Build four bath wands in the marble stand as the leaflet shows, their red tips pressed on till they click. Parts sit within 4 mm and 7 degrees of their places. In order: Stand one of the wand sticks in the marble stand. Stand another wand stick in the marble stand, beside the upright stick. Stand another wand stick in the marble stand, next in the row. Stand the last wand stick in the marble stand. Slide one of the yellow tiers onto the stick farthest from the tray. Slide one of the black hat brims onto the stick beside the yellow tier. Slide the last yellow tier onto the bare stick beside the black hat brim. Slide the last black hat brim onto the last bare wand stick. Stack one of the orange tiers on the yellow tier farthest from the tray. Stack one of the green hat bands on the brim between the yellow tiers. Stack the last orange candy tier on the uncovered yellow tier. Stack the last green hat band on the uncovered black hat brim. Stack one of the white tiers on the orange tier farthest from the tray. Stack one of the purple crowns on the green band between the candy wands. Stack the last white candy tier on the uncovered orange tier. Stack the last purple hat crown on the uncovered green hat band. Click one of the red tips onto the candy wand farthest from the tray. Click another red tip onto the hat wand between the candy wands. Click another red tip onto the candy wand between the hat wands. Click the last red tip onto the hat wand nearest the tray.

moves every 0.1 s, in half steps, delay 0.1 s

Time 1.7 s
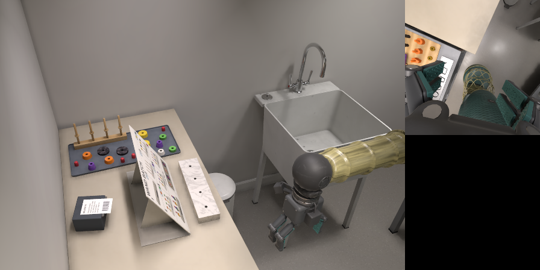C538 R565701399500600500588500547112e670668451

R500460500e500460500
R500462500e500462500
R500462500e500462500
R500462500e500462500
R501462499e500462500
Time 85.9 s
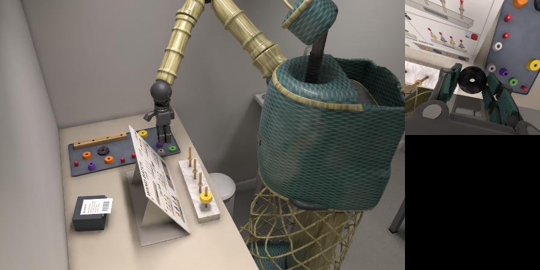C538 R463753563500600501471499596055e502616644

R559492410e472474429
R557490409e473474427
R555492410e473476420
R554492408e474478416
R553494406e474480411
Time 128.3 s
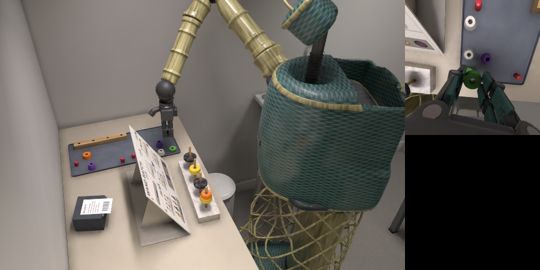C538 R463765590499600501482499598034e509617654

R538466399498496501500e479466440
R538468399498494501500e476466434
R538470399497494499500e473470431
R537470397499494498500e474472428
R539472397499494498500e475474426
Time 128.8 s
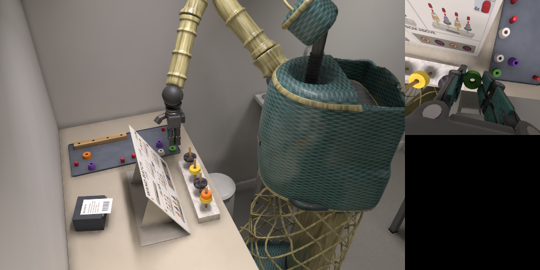C538 R473756562499600501478499597034e503607634

R542476398497496499500e478476423
R546480398497496499500e479476418
R549484399497494499500e479480414
R549490399e479484407
R551496401497496499500e479488403
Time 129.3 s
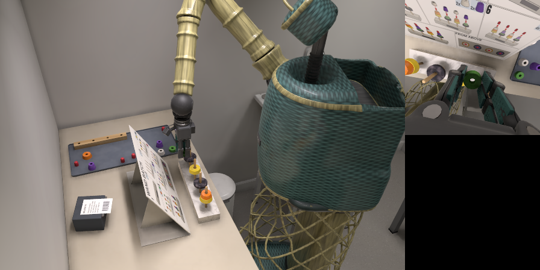C538 R485750535499600501473499596034e497600609

R549504412e481492407
R544508425497496499500e484496416
R533508446e489500440
R521506466e492504464
R509502486e497504486
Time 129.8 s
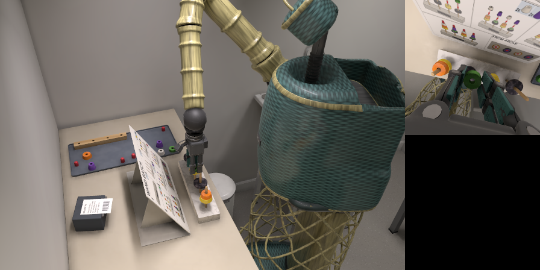C538 R497751515500600500470499595034e494598588

R503500497500500500500e499502498
hold
hold
R511502506
R523506515
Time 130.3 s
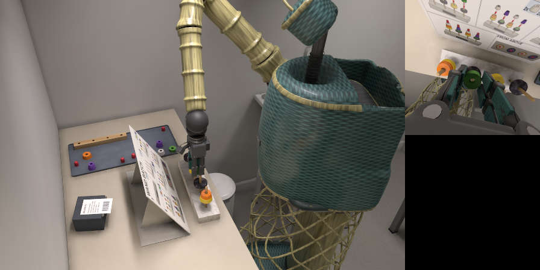C538 R498751514500600500470500595034e494598588

R523510515
R514510509
R506514504
R501518502
R500528500e483516479
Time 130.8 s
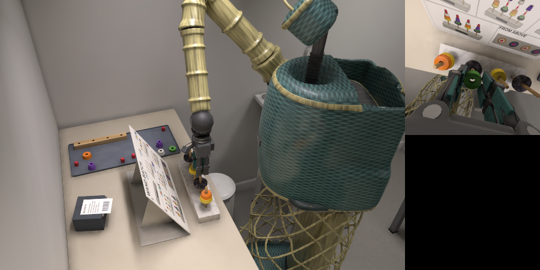C538 R502755517500600500470500595034e494598584

R500538500
R500548500
R500552500
R501540497
R502524499
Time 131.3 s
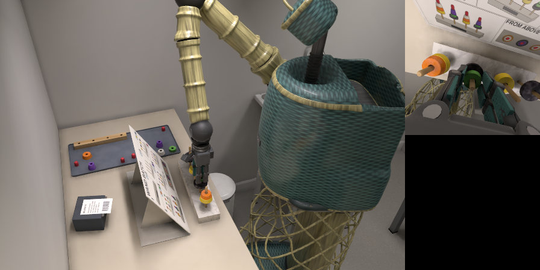C538 R502767517500600500470500595034e489604572

R501510502
hold
hold
hold
R499500498500500500516
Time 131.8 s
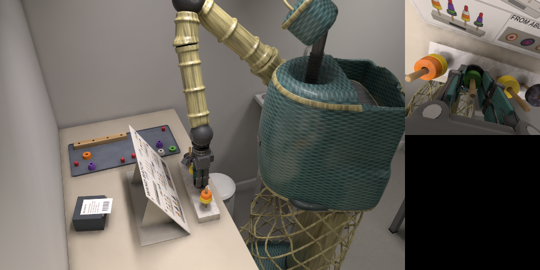C538 R502769517500600500470500595034e489604571

Re494506507
hold
hold
R499492498
R497478497
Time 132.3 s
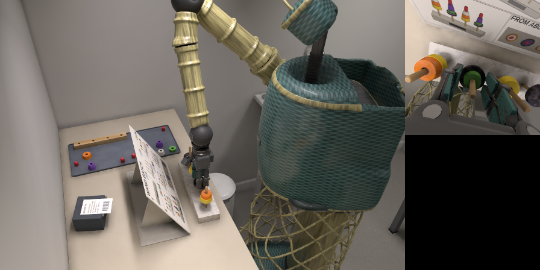C538 R501768517500600500470500595050e488604572

R478468494
R448466488e498502556
R422468494e490516575
R410470512e490520583
R412472534e497518591
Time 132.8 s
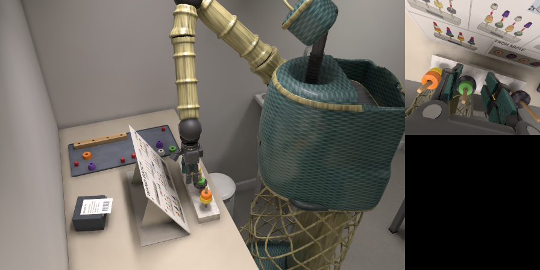C538 R486759517500600500470500595050e488605589

R426476559e507514596
R441482579e517510599
R449484589e523506598
R455486593e529506596
R460488595e533508595
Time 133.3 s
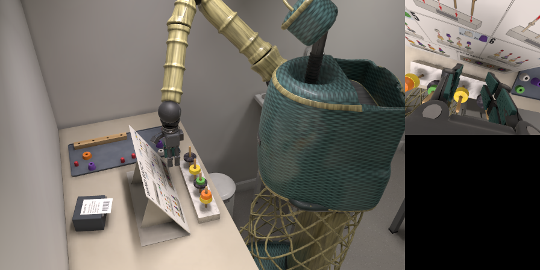C538 R469754538500600499470501595050e493609617

R462490596e536510591
R462492596e538514586
R462494596503500501507e538516582
R460496595e536518576
R452500592e531522567
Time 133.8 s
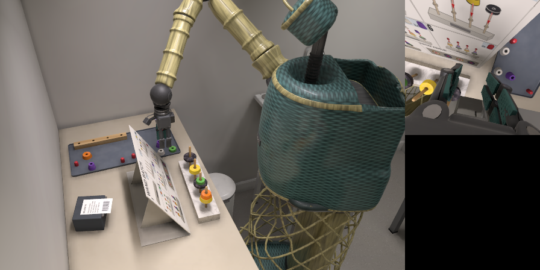C538 R458752565500600499470500595057e503614642

R446504588e523528558
R434510577e510532541
R421518563e492534523
R411526541e471538503
R405532522e456540485
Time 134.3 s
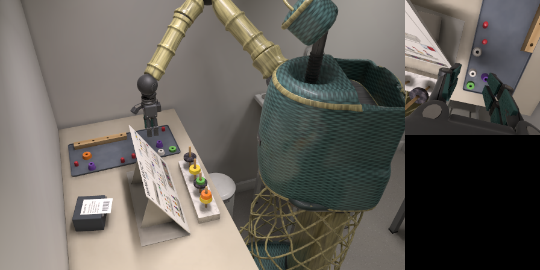C538 R439756584500600500470500595057e503624653

R402536508e446542472
R402538497e442542462
R403540488e440546457
R404542486e439550455
R404540484e441552454
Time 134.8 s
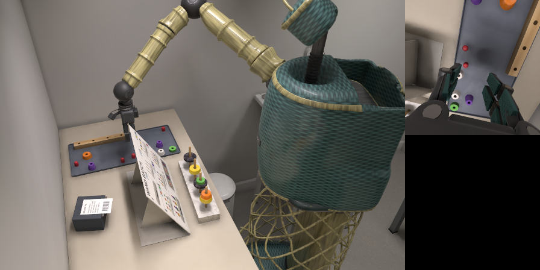C538 R412767584501600500470500595057e488637644

R403540482e445554453
R403540482e446560450
R401536483e450560449
R400530485e452562448
R399526484e455564445
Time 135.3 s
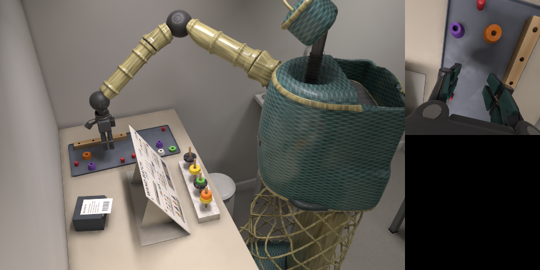C538 R385777581501600500470500595057e473654630

R406524485e458564443
R416518488e464560447
R433510488
R455506490
R476502492
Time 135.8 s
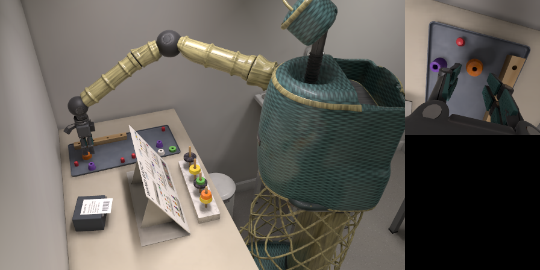C538 R365782579500600500470500595057e465669618

hold
hold
hold
hold
R499514498
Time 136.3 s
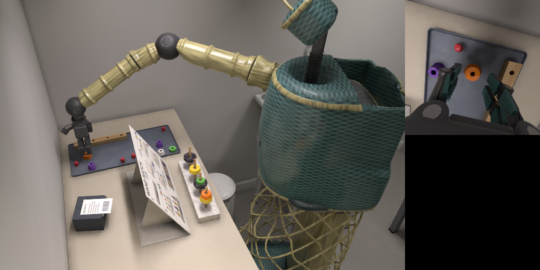C538 R364782578500600500470500595057e464669617

R497528497
R499536496
R499534498500502500500
R500528500
R500516500500500500500
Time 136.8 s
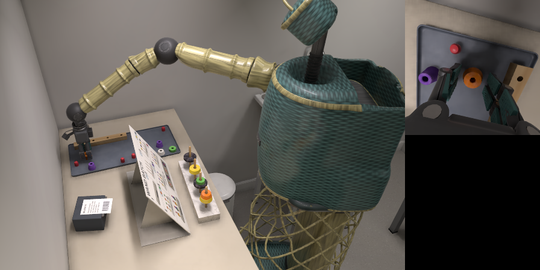C538 R364791578500600500471500596057e463675615

R501506497
hold
hold
R500498500500500500472
hold
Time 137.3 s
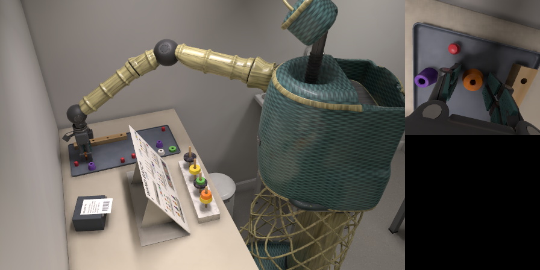C538 R364791578500600500471500596055e463675614

hold
hold
hold
hold
R501480497
R506456498e508472514
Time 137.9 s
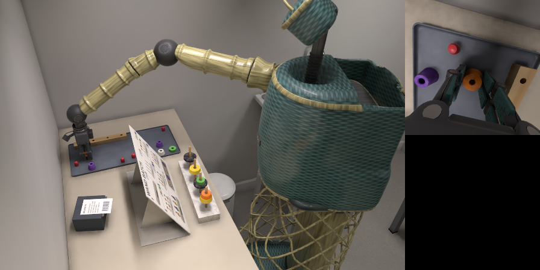C538 R364791578500600500471500596039e463674615

R523430499e518444529
R544416498e529422540
R559410498e535414546
R569414496
R575418499
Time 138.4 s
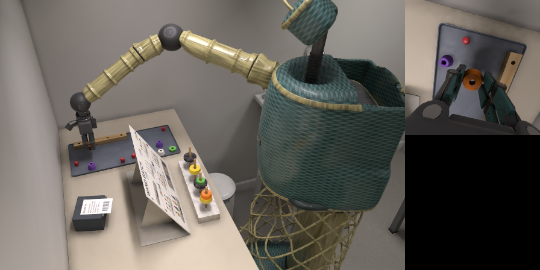C538 R374771578499600500471499596039e471654625

R575420501
R578420502e552428546
R579422504e555436547
R581424503e556438545
R582426502e559440541
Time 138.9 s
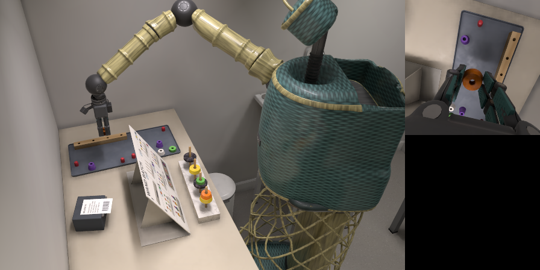C538 R395749578499600500471500596039e486633638

R586430501e560442539
R587434498e562446538
R590438495e563450535
R595446491e562456532
R597462479e554462524
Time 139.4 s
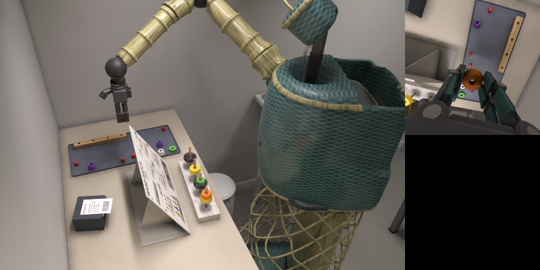C538 R419731578499600500471500596039e504618648

R598478466e542466514
R596500454e525470499
R592516445e511474485
R588528440e499478475
R585532437e491480467
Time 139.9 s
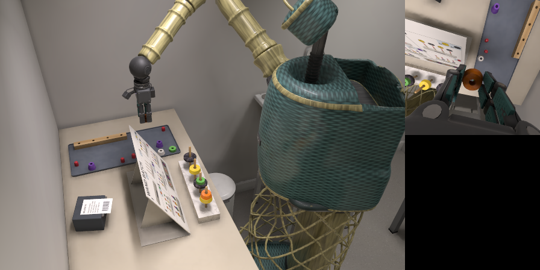C538 R445730567499600501471499596039e510610646

R584536435e484482459
R582538436e482482453
R580538436e479482446
R581538438e476482439
R583540438e472482429
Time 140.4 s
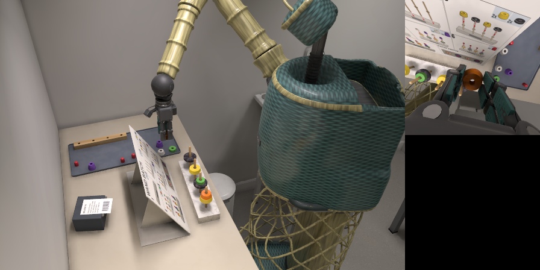C538 R468740550499600501471499596039e505604631

R581542438e469484422
R573540446e471486421
R562534454e476490428
R545524467e483494446
R529514480e489498468
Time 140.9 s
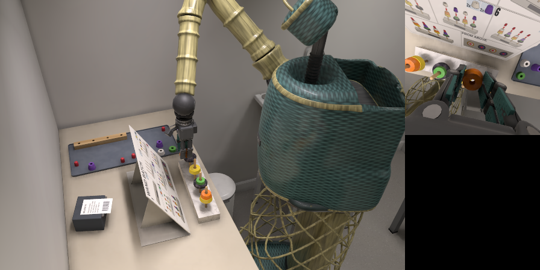C538 R488750535500600501471499596039e498600610

R513506490
hold
hold
hold
R512502508
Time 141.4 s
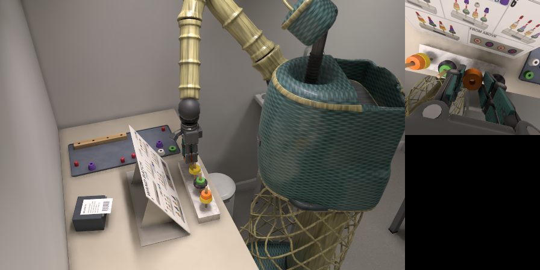C538 R490751534500600500471500596039e498600609

R523504515
R525506516
R522508513
R512512508500498500500
R503516503
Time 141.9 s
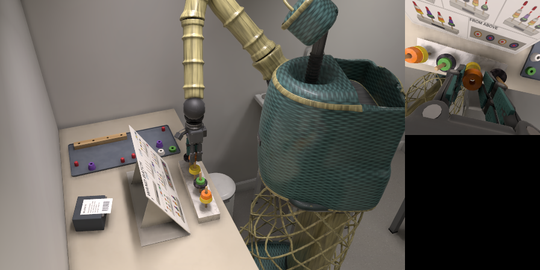C538 R495753537500600500471500596039e499598608

R499524498e481514484
R499532498e474518478
R500544500e470522467
R500548500e468524461
R502540499e473522470
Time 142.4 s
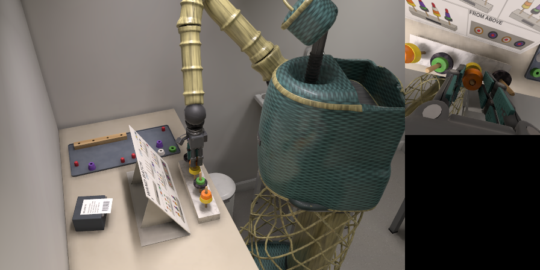C538 R495763537500600500470500595039e491604600

R502524499
R502510499
R500502500
hold
hold
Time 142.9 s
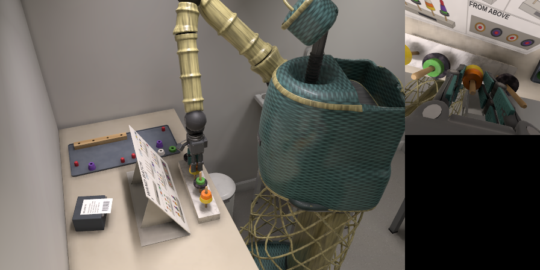C538 R496767537500600500470500595039e489605598

R500500500
hold
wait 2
R499500498500500500519
hold
hold
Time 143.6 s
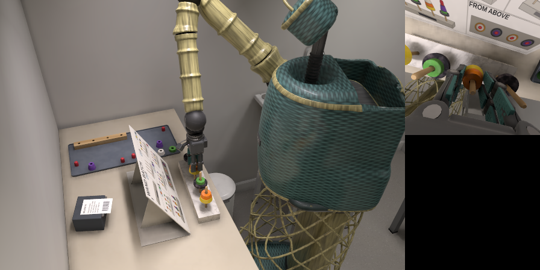C538 R495767537500600500470500595045e489606598

hold
R500492500
R500474500
R501452502
R501430508e549464560
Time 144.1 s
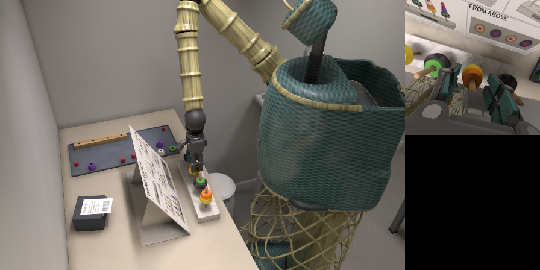C538 R495763537500600500470500595058e494602601

R494422522e558470589
R480436547e559486606
R465456570500500500492e553502613
R455476584e546516611
R451496588e537526599
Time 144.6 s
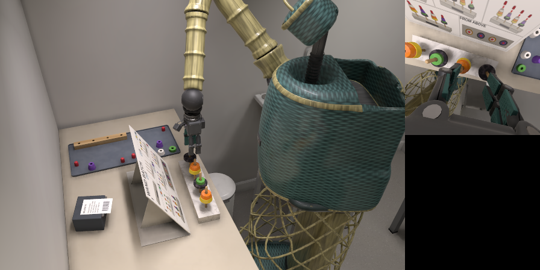C538 R490747549499600499470500595050e509599630

R451514588e526532582
R452530585e515536565
R456548579e499540548
R460562574e488542535
R462570567e478544526
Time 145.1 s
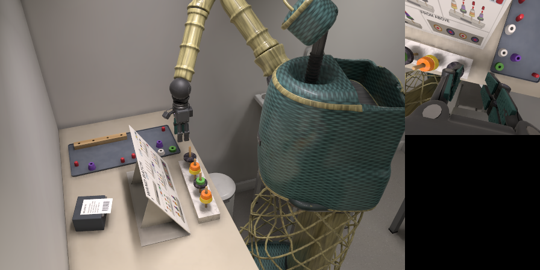C538 R477754572500600499470501595050e512610648

R465576563e471548520
R468580560e470550516
R470578555e468548512
R474570549e472544511
R480556538e480536508
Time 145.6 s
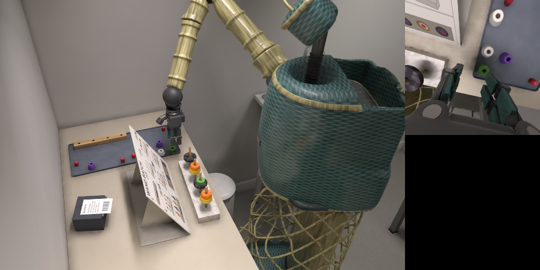C538 R468774588500600499470501595050e504623654

R489538526e486526503
R493522516e492514501
R498508505e496506500
hold
hold
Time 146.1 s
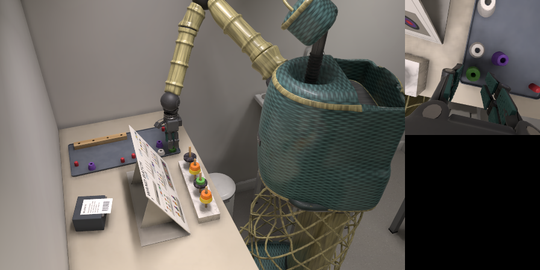C538 R466782593500600500470500595050e503627655

hold
R501518502
R501536504
R501538502
R500526500500502500500
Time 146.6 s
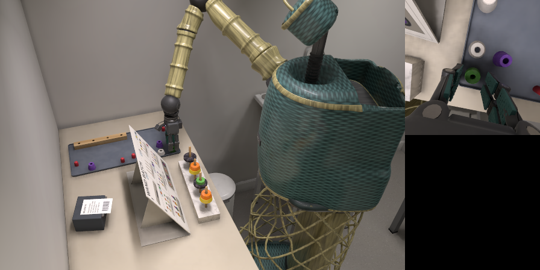C538 R466788594500600500470500595050e499630653

R502512499e494510500
Re499506503
hold
R501500497500500500469
hold
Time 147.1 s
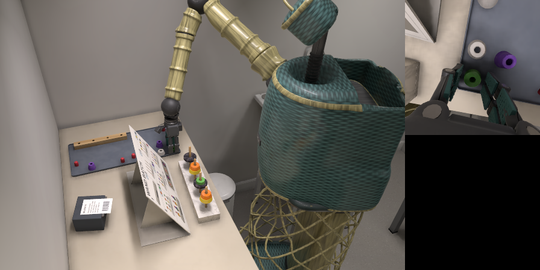C538 R466790594500600500471500596050e498632653

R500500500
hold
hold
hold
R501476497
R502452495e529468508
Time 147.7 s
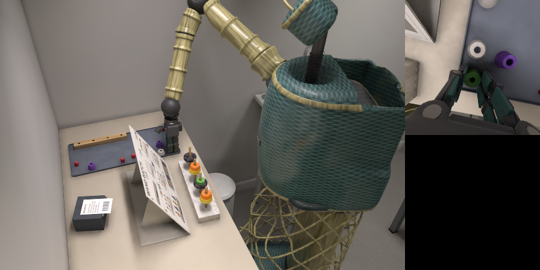C538 R466789594500600500471500596032e499630653

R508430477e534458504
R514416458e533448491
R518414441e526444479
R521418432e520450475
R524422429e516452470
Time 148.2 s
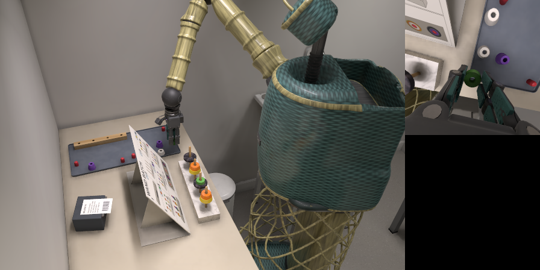C538 R469768584499600500471500596033e507616650

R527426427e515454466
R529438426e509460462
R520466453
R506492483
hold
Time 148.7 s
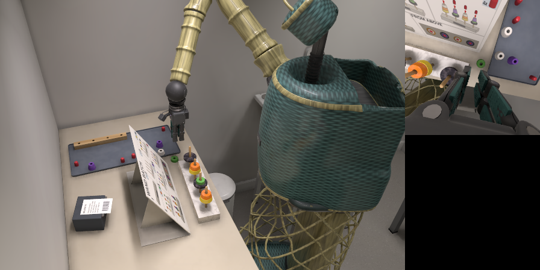C538 R475753568499600501471499596019e509607643

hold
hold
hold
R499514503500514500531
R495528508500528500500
